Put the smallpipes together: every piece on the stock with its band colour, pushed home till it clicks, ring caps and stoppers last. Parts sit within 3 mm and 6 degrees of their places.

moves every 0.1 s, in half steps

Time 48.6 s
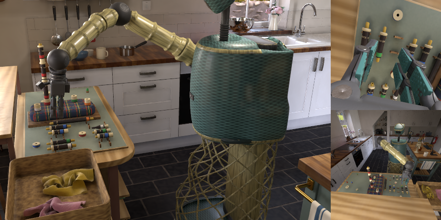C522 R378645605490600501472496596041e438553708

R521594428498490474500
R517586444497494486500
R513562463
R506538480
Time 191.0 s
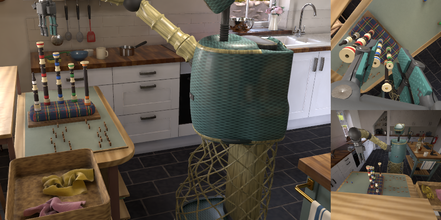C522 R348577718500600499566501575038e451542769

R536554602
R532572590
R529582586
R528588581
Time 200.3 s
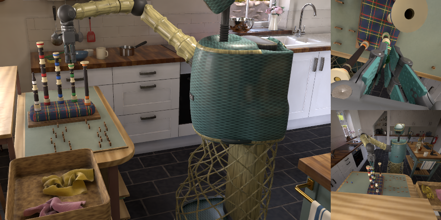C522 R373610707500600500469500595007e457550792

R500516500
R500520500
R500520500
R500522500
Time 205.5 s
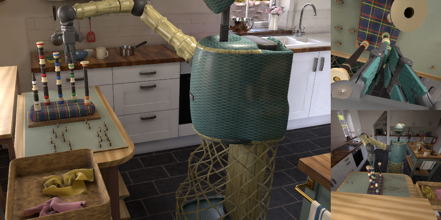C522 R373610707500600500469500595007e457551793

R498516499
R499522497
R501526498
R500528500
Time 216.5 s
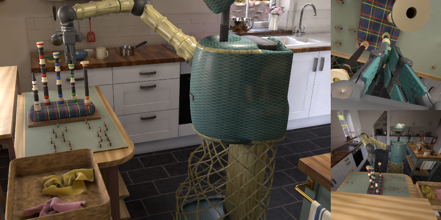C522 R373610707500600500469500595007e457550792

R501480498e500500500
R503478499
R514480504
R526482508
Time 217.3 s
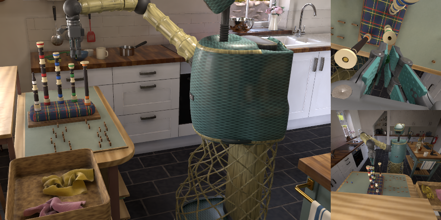C522 R380603709500600500469500595007e461548797

hold
R503500499
hold
hold
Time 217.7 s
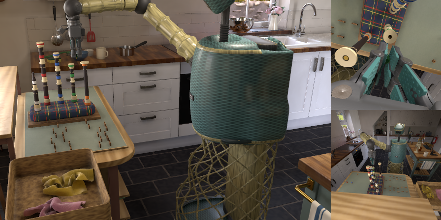C522 R380603709500600500469500595007e462548797

R489502495
R478506490
R473512487
R473514490
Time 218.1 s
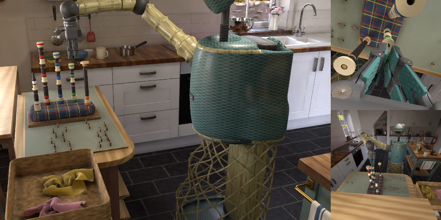C522 R376605707500600500469500595007e459548794

R480514494
R489514495
R496518495
R499518497
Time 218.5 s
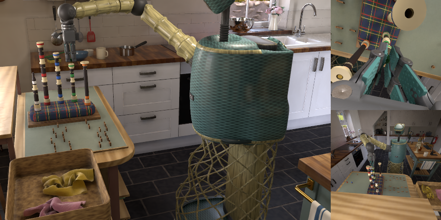C522 R373608706500600500469500595007e457550792

R500516500
R500512500
hold
R501500498
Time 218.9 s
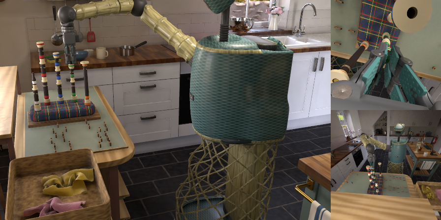C522 R373611706500600500469500595007e457551793

hold
hold
R501500498500500500514
hold
hold
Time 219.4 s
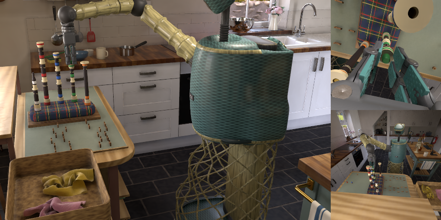C522 R373611706500600500469500595021e457551793

hold
R500498500
R500494500
R501492498
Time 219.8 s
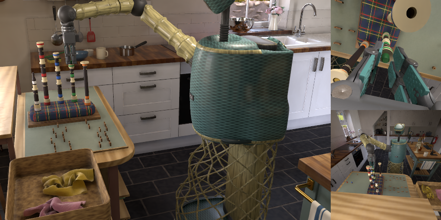C522 R373610707500600500469500595021e457550793

hold
R501498498
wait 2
R501500498500500500478
hold
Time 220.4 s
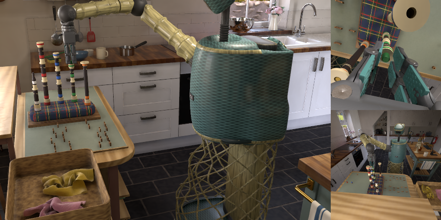C522 R373610706500600500469500595020e457550793

hold
R500498500
hold
hold
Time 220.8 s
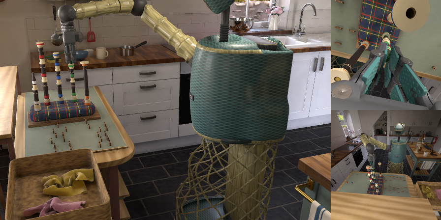C522 R373610706500600500469500595007e457550793

hold
R501500498
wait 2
R501506498
R501514498
R500522500
R500528500
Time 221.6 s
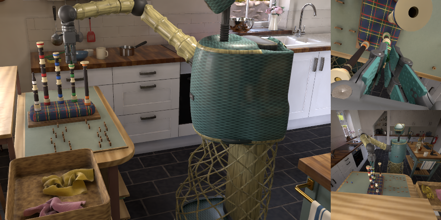C522 R373610706499600500469500595007e457550793

R499530502
hold
hold
R497512501
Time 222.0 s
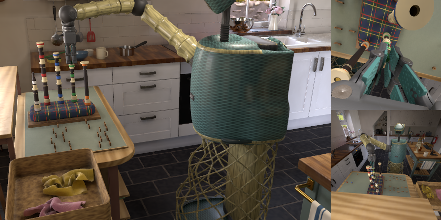C522 R374610706499600500469500595007e457550793

R497500501
R497498501
hold
hold
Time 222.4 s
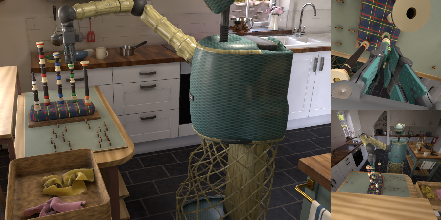C522 R373610707500600500469500595007e457550793

R501496498
R501494498
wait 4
R503490499
hold
hold
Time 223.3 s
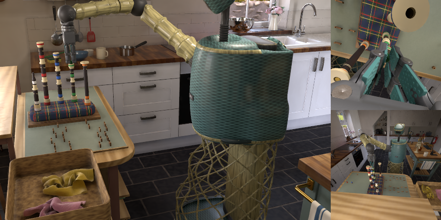C522 R373610707500600500469500595007e457550793

R502492497
hold
hold
R503494499500500500518
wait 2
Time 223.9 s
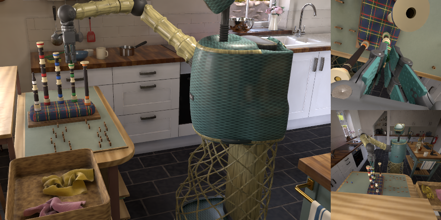C522 R373609707500600500469500595007e457550793

hold
hold
hold
hold
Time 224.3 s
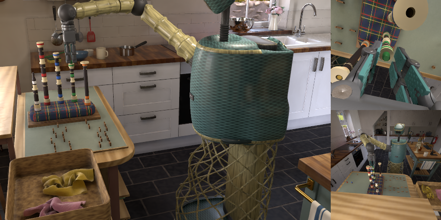C522 R373608706500600500469500595025e457550793

hold
hold
hold
hold
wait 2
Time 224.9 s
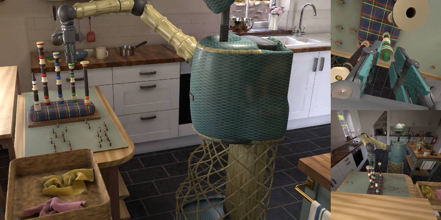C522 R373609706500600500469500595025e457550792

R500502500
R498504499
hold
R501500498
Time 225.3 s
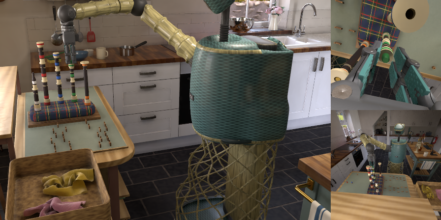C522 R373610706500600500469500595025e457550792

hold
hold
R501500498500500500520
hold
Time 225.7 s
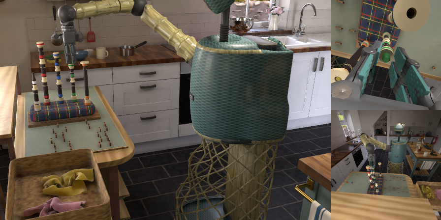C522 R373610706500600500469500595029e457550792

hold
hold
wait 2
R500500500
R500502500
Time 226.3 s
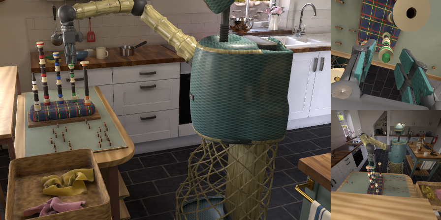C522 R373610707500600500469500595045e457550793

R501508498
R503516499
R503518499
R501514498
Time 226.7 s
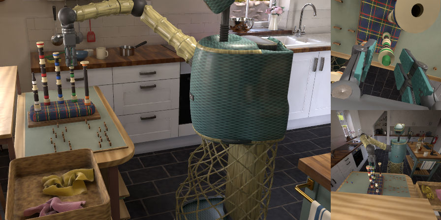C522 R373613706500600500469500595045e456551793

R501508498
hold
hold
hold
R499500502502500501460
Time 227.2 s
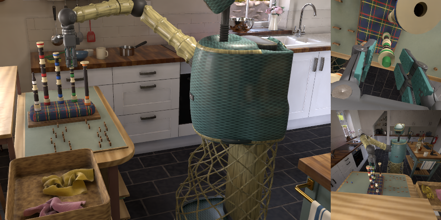C522 R373614706500600500469500595045e456551793

R496498502502500501460
R498498499500500500460
R501500498500500500466
hold
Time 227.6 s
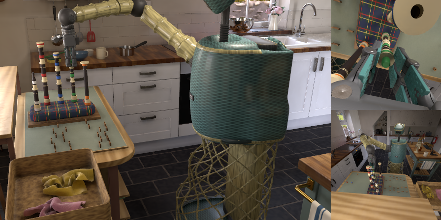C522 R373614707500600500469500595024e456551793

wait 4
R500498500
R500494500
R501488498
R501482498
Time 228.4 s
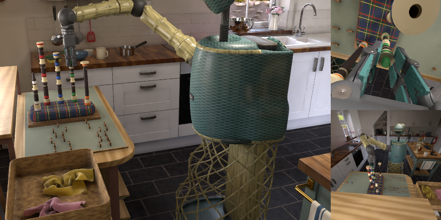C522 R373613707500600500469500595024e456551793

R501478498
R504480498
hold
R498500499
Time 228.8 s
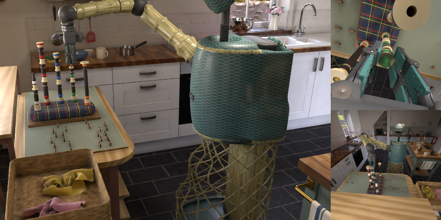C522 R373610707499600500469499595024e457550793

hold
hold
R510494499
R517492499
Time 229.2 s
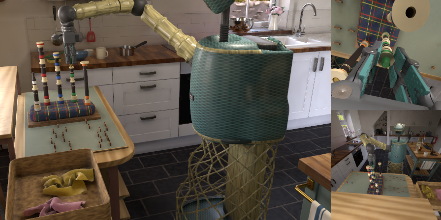C522 R373610707500600500469499595024e457550793

R522488500
R522488500501500498500
R516490498
R510494499
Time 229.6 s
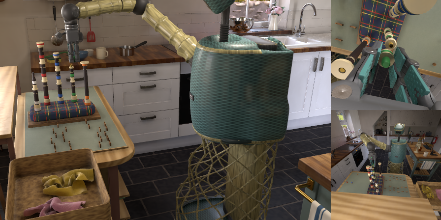C522 R378608707500600501469499595024e459549794

hold
hold
hold
R501498498
